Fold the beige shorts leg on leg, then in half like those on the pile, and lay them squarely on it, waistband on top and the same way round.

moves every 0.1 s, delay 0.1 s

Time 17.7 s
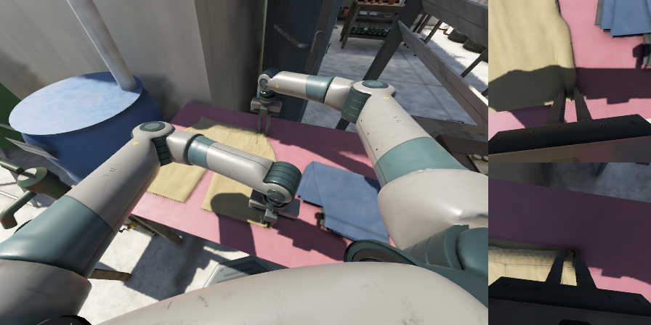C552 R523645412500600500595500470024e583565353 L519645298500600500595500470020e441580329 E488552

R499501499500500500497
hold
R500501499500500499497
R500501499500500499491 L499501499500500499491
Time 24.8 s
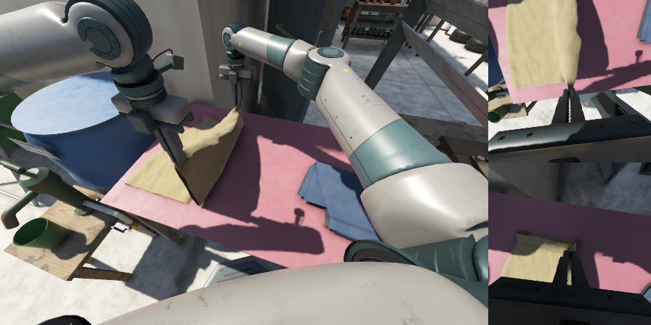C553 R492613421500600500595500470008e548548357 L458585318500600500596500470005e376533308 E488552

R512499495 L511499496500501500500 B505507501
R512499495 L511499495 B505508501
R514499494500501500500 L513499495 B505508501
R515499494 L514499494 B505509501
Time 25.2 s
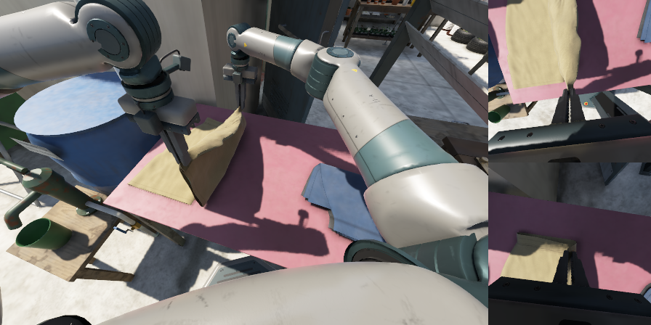C553 R496614420500600500595500470008e554548357 L461585317499600500595500470005e379532310 E488552

R516498493 L515499494 B506509502
R517498493 L515499494 B507510502
R517499493 L515499494500501499500 B507510502
R518499493 L516499494 B507511502
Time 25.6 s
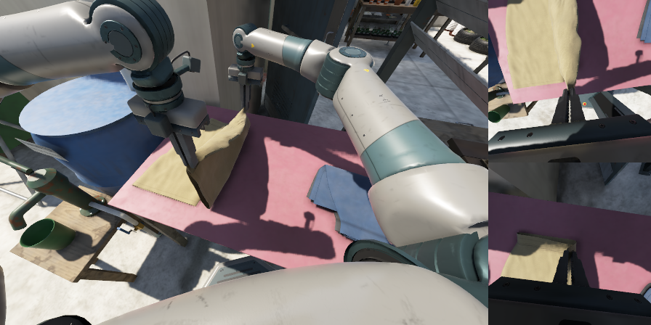C553 R501613418500600500595500469008e561548357 L466585316499600500595500470005e384531313 E488552

R519499492500501500500 L517499493 B508511502
R520498492 L519499492 B508512502
R521499492 L519500493 B508512502
R522499492 L520499492500501500500 B508513503
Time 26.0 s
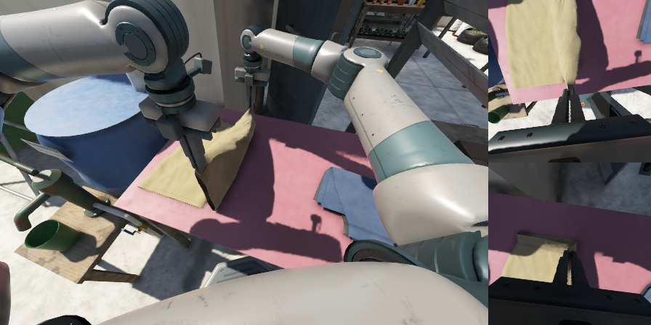C553 R508613416500600500595500468008e569548356 L472585313500600500595500469005e389530315 E488552

R522499491 L519499492 B509513503
R522499491 L520499492 B509514502
R523499491500501500500 L520499492 B509514502
R523499491 L521499491 B509514502
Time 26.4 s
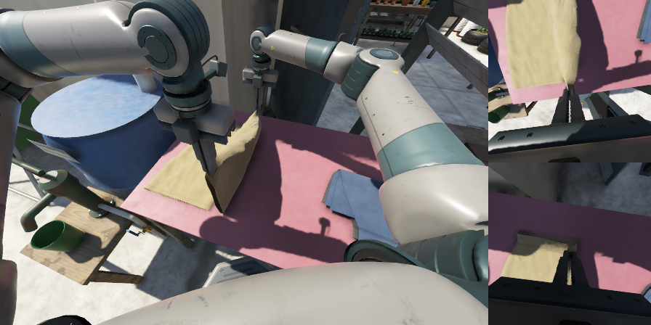C553 R516614414500600500595500468008e578548355 L479585311500600500595500468005e396528319 E488552

R524498490 L521499491500501500500 B510514503
R524498490 L522499491 B510514503
R523499490499501500500 L521499491 B510514503
R524499491 L522499491 B509515502
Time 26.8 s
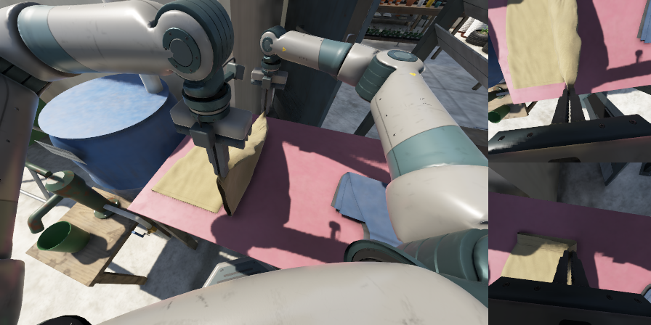C553 R524613411500600500595500468008e587548353 L487585309500600500594500467005e404527322 E488552

R524498490 L521499491500501499500 B509515502
R524498490 L521499490 B510515503
R523498490500501500500 L521499490 B510515503
R523499491 L521499491500501500500 B510515503
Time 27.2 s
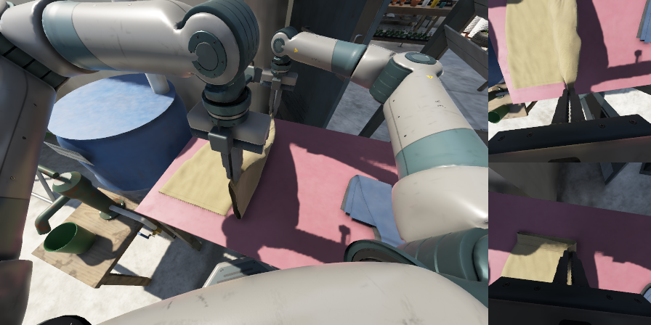C552 R531613408500600500594500467008e594549351 L493585306500600500594500467005e411525324 E488552

R523499490 L521499491 B510514502
R524498489 L521499491 B510514503
R524499490 L521499491 B509514503
R522499490500501500500 L520499490 B509514503
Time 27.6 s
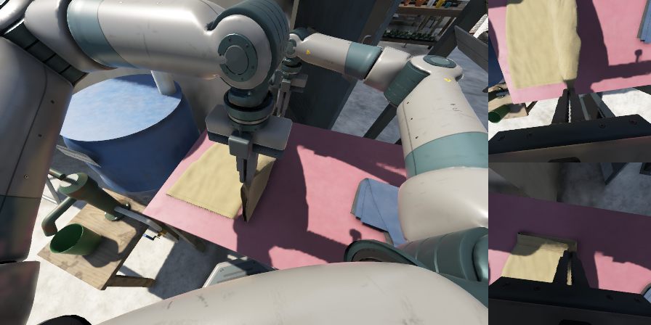C553 R541614405500600500594500466008e603549347 L502585303500600500594500466005e421523326 E488552

R521498490 L520499490500501499500 B509514502
R521498490 L520499491 B509513502
R521499491 L519499492 B509513502
R521499491 L519499492 B508513502
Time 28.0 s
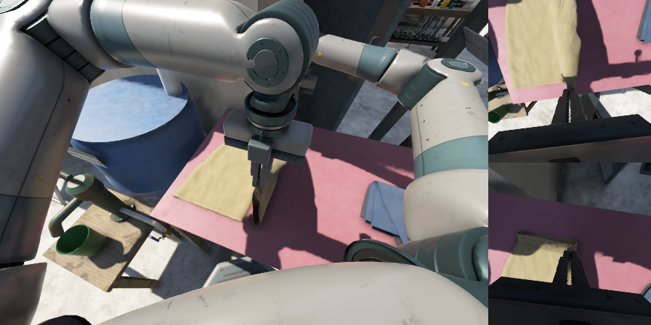C553 R548613402500600500594500465008e610549343 L509585301500600499594500465005e429522327 E488552

R520499491500501500500 L518499492501501500500 B508512502
R519498491 L516499491 B508512502
R519498491 L516499491 B508511502
R518499492 L515500492 B507511502
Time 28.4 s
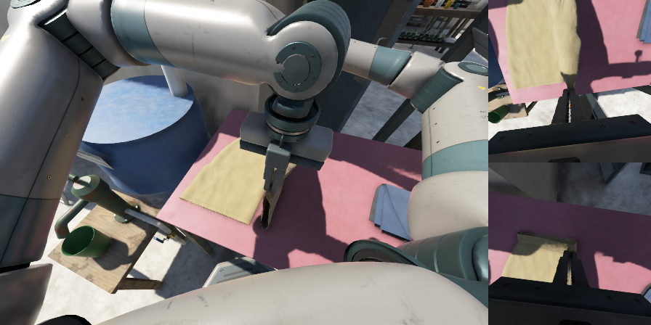C553 R555613399499600500593501464008e616550340 L515585298500600500593500464005e436521327 E488552

R516499492 L515499493 B507510502
R516499492 L514499493 B506510502
R514498493 L513499493500501500500 B506509502
R514498493500501499500 L512499493 B506509502
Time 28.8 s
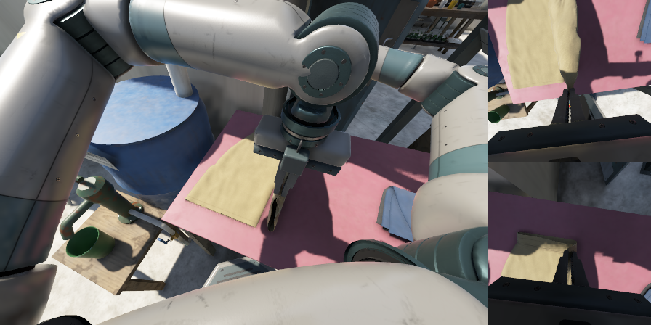C553 R561614397499600500593500464008e621550336 L521585296500600500593500464005e442520327 E488552

R513498494 L512499494 B506508501
R512499494 L511499495 B505507501
R511499494 L510499495 B504506501
R510499495 L509499495 B503506501
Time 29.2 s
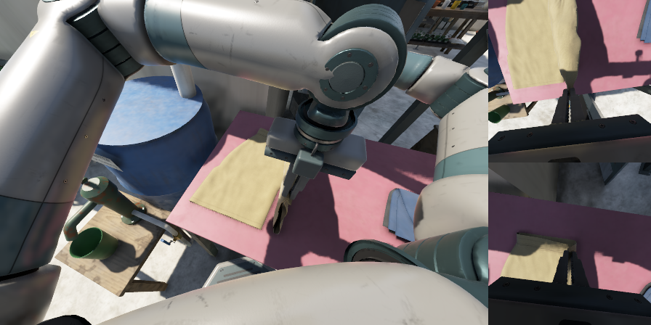C553 R566614395500600500593500464008e624550333 L525585295500600500593500464005e447519326 E488552

R508498495 L507499495 B503506501
R506498496 L505499496 B503505501
R505498496 L504499496 B503504501
R504499497 L504499497 B502503501
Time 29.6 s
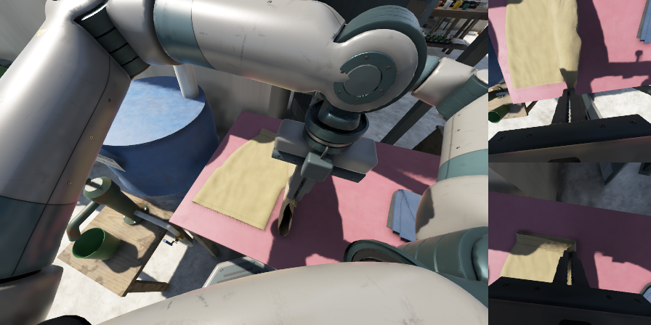C552 R569613394500600500593500463008e627550332 L527585294500600500593500464005e450519326 E488552

R504499497 L504499497 B502502500
hold
R501498498
hold
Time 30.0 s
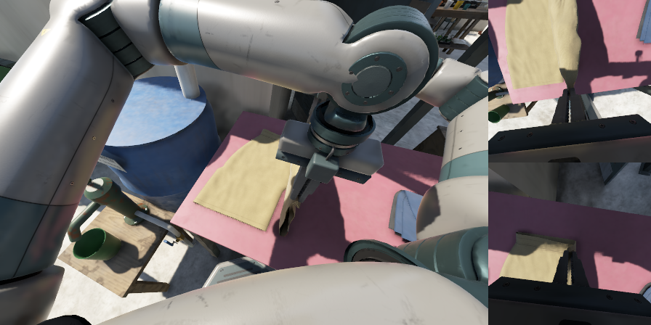C553 R570614393500600500593500464008e627550331 L529585293500600500593500464005e451519326 E488552

hold
hold
hold
hold
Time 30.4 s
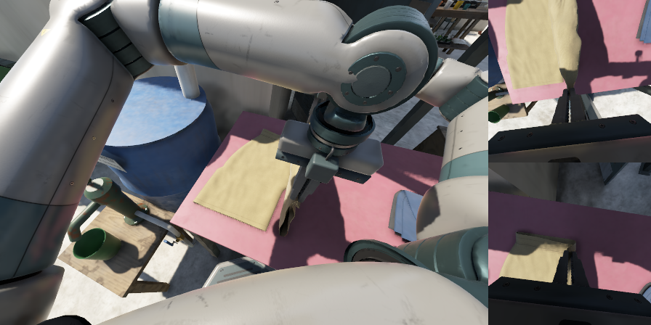C552 R570613393500600500593500464008e627550331 L529585293500600500593500464005e451519326 E488552

hold
hold
hold
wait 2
R496499500500500498500 L495501500500500498500
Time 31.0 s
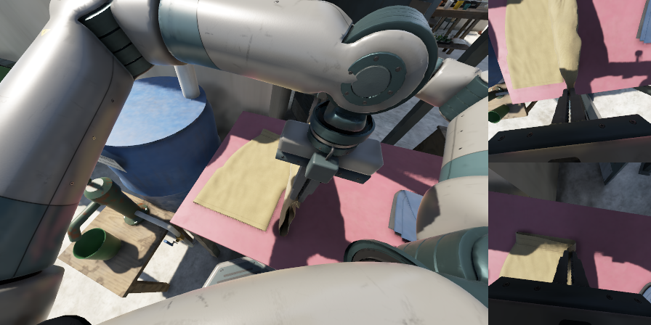C553 R570613393500600500593500464008e627550331 L529585293500600500593500464005e451519326 E488552

R493500501500500497500 L490503502499500497500
R488502503500500494500 L483506505498500494500
R484503505500501492500 L478509507497500492500
R482505506500501490500 L474512508496500491500
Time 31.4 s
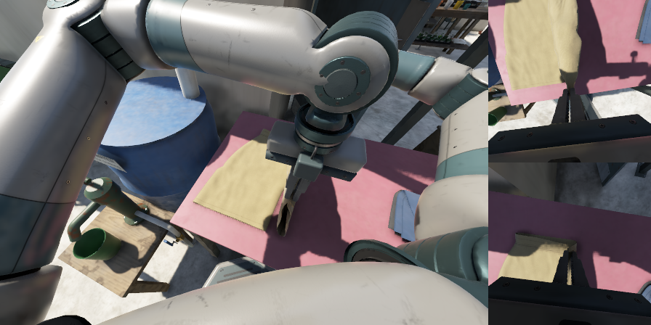C552 R568614394505600500593495463008e625550333 L525586295504600499593496464005e446521327 E488552

R480505507500501489500 L471514510496500490500
R480506507500501488500 L469516510495500489500
R480506506500501488500 L469517510495500489500
R480507506500500488500 L469519509495500489500
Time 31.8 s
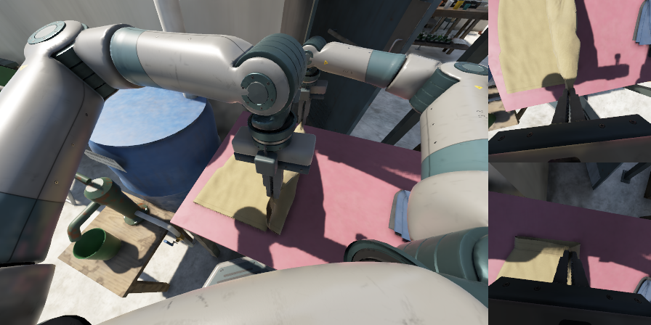C553 R562616397516599499591485462008e615550340 L517591298515599494592484464005e428531329 E488552

R481507506500500488500 L470519510496500489500
R482508506500501488500 L470520509496500489500
R482508506501501488500e460498518 L470521510496500489500
R483509506501502488500e458493517 L470523509496500489500
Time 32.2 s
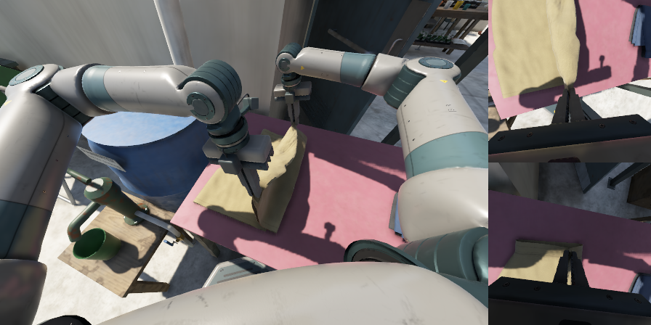C553 R556619399530595498588472462008e602550347 L507598302528595489589470465005e406546326 E488552

R483509506501502489500e459494515 L470525509496500489500
R484509506501502489500e457493514 L470527509496500489500
R484510505501501489500e454496514 L470527509496500489500
R484510505501501488500e453498512 L470528509496500489500
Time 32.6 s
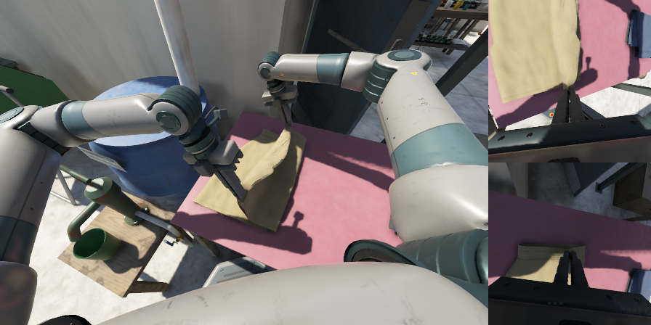C553 R550624402544590498581459459006e589548352 L496608306542589483583455467005e387562317 E488552

R484511505501501489500e452501511 L470528509496500489500
R484510506501502489500e450501509 L471528509496500489500
R485511506501502489490e451506507 L472528510496500490500
R485511506501502489500e450512506 L473527509496500490500
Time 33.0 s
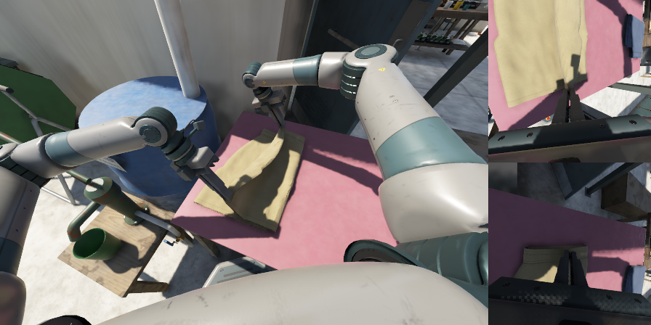C553 R545628404556583497574448458005e574547356 L486617309554582479576442470005e371576303 E488552

R485512505501502489500 L473527509496500490500
R485513505500502490500 L473527509496500490500
R485513505500502490500 L474527509496500490500
R487512505500502490500 L476525508497500491500
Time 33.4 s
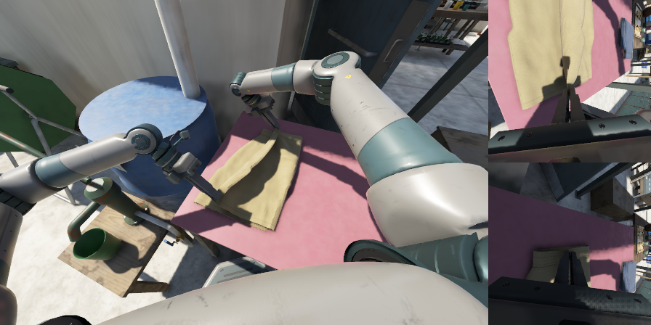C553 R539632406566575495566439456005e558551357 L476627313563573475568432473005e362586289 E488552

R488511504501502491500 L479523507497500492500
R491508503501501492500 L483518505498500493500
R493507502501501494500 L487514503498500495500
L493508501
